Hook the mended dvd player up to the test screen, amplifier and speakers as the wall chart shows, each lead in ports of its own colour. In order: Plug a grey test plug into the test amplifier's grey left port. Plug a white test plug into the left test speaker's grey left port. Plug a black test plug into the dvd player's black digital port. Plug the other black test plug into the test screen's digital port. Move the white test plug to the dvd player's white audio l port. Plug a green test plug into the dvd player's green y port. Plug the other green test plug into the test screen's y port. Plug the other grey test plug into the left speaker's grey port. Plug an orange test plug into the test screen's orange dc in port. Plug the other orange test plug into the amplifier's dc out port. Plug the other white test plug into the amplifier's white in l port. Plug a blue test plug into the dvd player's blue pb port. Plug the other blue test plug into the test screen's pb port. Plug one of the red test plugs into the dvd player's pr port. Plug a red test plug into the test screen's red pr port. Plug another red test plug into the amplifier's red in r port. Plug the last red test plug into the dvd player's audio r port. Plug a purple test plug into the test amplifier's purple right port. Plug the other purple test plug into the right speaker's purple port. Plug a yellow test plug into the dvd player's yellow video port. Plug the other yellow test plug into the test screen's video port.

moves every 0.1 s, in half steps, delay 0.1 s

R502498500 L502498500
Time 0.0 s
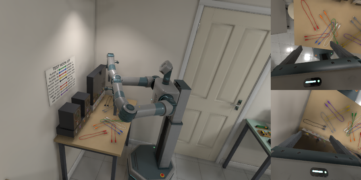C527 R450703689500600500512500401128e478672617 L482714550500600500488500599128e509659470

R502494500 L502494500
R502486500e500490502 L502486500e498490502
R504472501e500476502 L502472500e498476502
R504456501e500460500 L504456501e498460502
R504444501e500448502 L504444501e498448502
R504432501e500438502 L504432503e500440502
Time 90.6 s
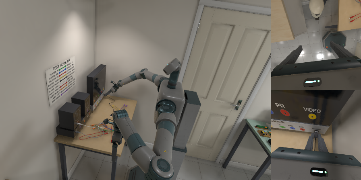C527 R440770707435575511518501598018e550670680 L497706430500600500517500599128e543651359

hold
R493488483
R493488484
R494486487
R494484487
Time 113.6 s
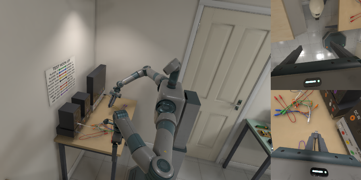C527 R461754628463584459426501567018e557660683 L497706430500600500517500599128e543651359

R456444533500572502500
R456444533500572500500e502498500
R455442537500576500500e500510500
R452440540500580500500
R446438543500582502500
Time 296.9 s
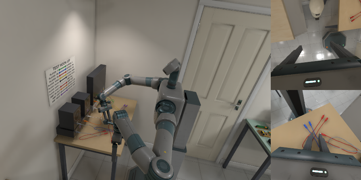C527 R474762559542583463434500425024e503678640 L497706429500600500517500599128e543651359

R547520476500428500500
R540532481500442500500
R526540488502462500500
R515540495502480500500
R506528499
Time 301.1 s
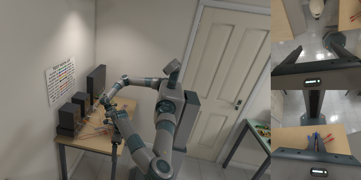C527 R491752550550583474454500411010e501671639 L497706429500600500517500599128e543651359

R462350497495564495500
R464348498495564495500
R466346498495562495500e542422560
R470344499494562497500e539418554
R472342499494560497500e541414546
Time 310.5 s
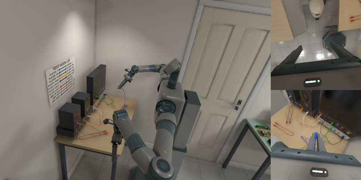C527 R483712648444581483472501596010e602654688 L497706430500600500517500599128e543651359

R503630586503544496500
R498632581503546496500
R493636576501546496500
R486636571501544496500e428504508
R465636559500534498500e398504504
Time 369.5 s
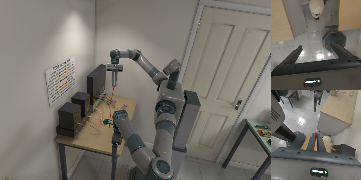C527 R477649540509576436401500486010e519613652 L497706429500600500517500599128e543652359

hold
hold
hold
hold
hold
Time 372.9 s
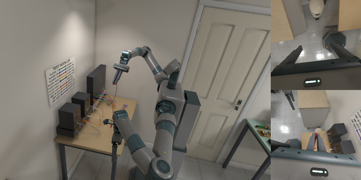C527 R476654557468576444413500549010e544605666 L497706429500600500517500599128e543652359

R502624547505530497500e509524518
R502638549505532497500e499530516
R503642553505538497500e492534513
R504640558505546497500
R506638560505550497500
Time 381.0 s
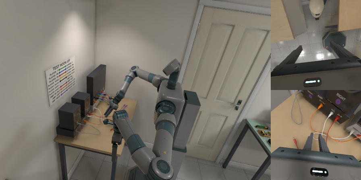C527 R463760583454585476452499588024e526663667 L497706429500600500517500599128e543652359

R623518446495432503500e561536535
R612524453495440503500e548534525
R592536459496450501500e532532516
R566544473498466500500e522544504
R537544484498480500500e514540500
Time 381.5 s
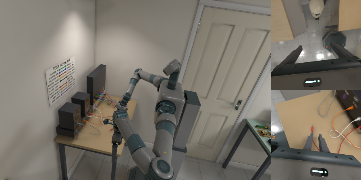C527 R484766573466584458422500562024e535671672 L497706429500600500517500599128e543652359

R517536493e509534497
hold
hold
hold
hold
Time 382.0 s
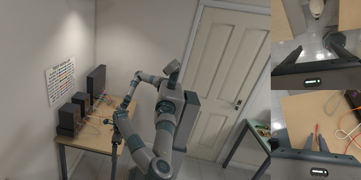C527 R486771573468584456419500559024e537676672 L497706429500600500517500599128e543652359

hold
hold
hold
R500500500
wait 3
R494502489
R484506475
R470512460500502500500
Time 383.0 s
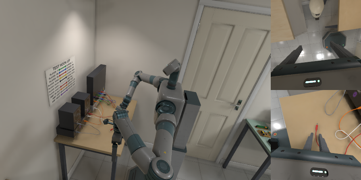C527 R485772571468584456419500559024e535677671 L497706429500600500517500599128e543652359

R464518453
R466528453
R472534461e460534461
R482534475e473528471
R490530486e483522479
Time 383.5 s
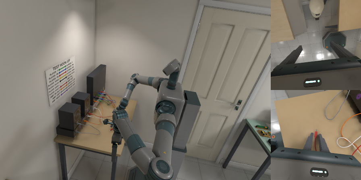C527 R478778562468584456420500560024e526683663 L497706429500600500517500599128e543652359

R497520495e492514488
R500510498e497508495
Re498504498
hold
hold
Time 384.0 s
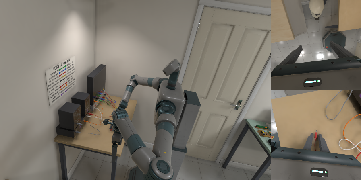C527 R478780561467584456420500560024e526685662 L497706429500600500517500599128e543652359

R502498500500500500476
hold
hold
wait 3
R502488502
R502472502
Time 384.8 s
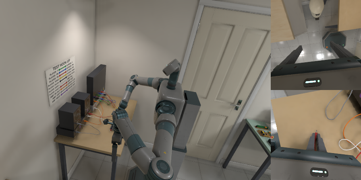C527 R478780561468584456420500560010e525685662 L497706429500600500517500599128e543652359

R503446509500504500500e502466513
R503420519500510500500e510450524
R500410549500522500500e534448540
R499422585500538500500e565460556
R499440620500552500500e591474563
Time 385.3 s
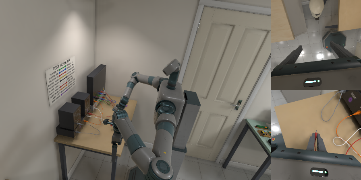C527 R477766568463584460427500568010e530677668 L497706429500600500517500599128e543652359

R498456638500560502500e601484560
R499464646500564502500e602486554
R496468648500566502500e592486543
R496470648500568500500e586482540
R496470648500568500500e576478532
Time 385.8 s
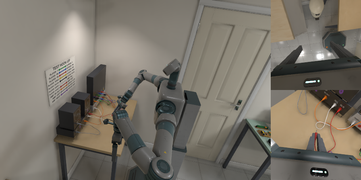C527 R476758598449584480465501594010e551673680 L497706429500600500517500599128e543652359

R498470648502566500500
R498472648502566500500
R484492635502560500500
R462528615500550500500
R426556587502534500500e458522485
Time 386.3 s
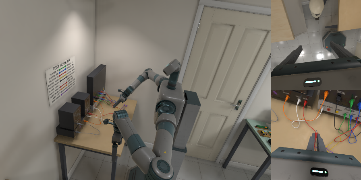C527 R473755627446584504509501600010e562670684 L497706429500600500517500599128e543652359

R392566558e426528473
R369556540e409524466
R359536530e400520458
R364520525e404512457
R378512521500500502500e416510459
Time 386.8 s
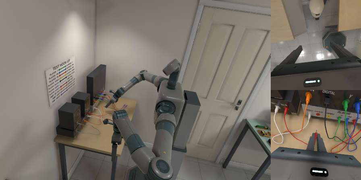C527 R447767636447584509517500599010e545675677 L497706429500600500517500599128e543652359

R402510517e431510464
R427512512e448508471
R454508506e463508477
R477504502
R492500501
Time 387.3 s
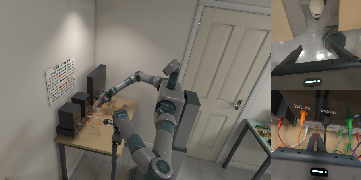C527 R432769639446584509517500599010e535676671 L497706429500600500517500599128e543652359

hold
hold
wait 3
R500498500
R496498501
R492498501
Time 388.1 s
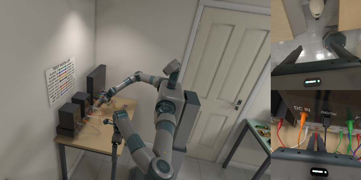C527 R432769638446584509517500599010e535676671 L497706429500600500517500599128e543652359

R489498502
R489498502
R489498504
R489498504
R487496504
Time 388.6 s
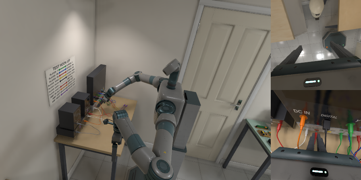C527 R429769639446584509517500599010e533677670 L497706429500600500517500599128e543652359

R485498503
R485498503
R485498503
R483498503
R481498505
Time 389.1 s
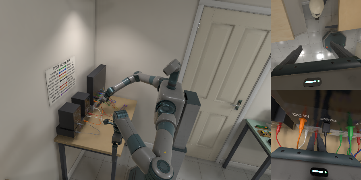C527 R427769639447584509517500599010e531677669 L497706429500600500517500599128e543652359

R479498504
R479498504
R500500500500500502500
hold
hold
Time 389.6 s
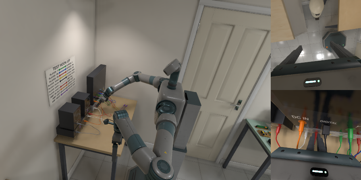C527 R426769639447585509517500599010e531677668 L497706429500600500517500599128e543652359

R500498500
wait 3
R500498500
hold
hold
R500498500500500502514
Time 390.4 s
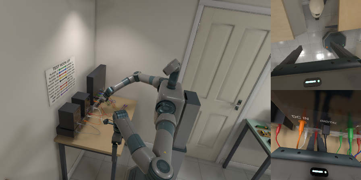C527 R426769639447584509517500599010e531677668 L497706429500600500517500599128e543652359

hold
hold
hold
hold
hold
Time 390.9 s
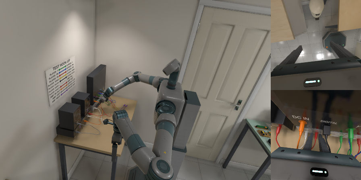C527 R426769639446584509517500599024e531677668 L497706429500600500517500599128e543652359

R508490499
R518476499
R535454496500502502500
R556430496500508500500
R577416501500524500500
R594414510500546500500e543468530
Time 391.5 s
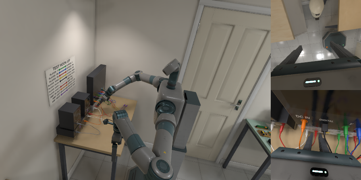C527 R432761639446584511520500598024e538673673 L497706429500600500517500599128e543652359

R606426521500564500500e531478520
R609442529500576500500e518486511
R610462533500584500500e506498503
R610480533502586500500e496508497
R612502534502588498500e489518492
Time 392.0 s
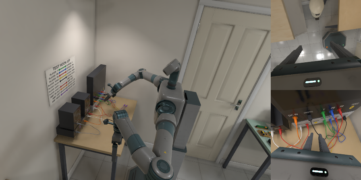C527 R453748644457584534563501578024e543670677 L497706429500600500517500599128e543652359

R612528534502586498500e488530488
R610544533500586498500e490540486
R610554531500586498500e494544487
R610554531502586498500e499538492
R612548532502586498500
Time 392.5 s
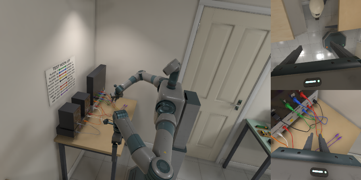C527 R476755651485584552596501527024e543677675 L497706429500600500517500599128e543652359

R610540531502584498500
R608532533500584498500
R598532529500576498500
R583538525500564500500
R560546517500546500500
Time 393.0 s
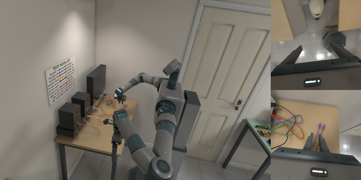C527 R497763658517583552595500469024e548682676 L497706429500600500517500599128e543652359

R537548510
R517538505500512500500
R506522501
hold
hold
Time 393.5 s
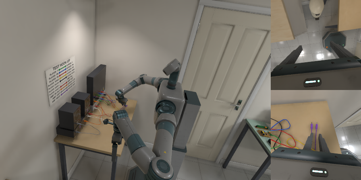C527 R503771660525583549589500454024e549686675 L497706429500600500517500599128e543652359

hold
hold
R510502514500498500496
R519506530
R528512548500496500500
R535516557500494500500e537484519
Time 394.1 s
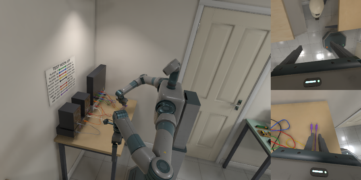C527 R505772662525583549589500455020e552685677 L497706429500600500517500599128e543652359

R533526556
R530534550500496500500
R520536534
R513532520
R507520507
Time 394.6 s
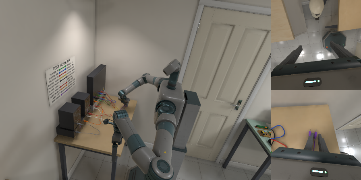C527 R510778673524583550590500457020e558684679 L497706430500600500517500599128e543652359

R502510502
hold
hold
hold
R502498500500500500480
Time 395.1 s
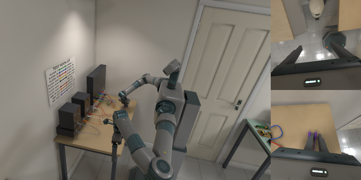C527 R510780673524583550590500457020e558685679 L497706429500600500517500599128e543652359

hold
hold
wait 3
R502488498
R502472498
R500444498500498500500
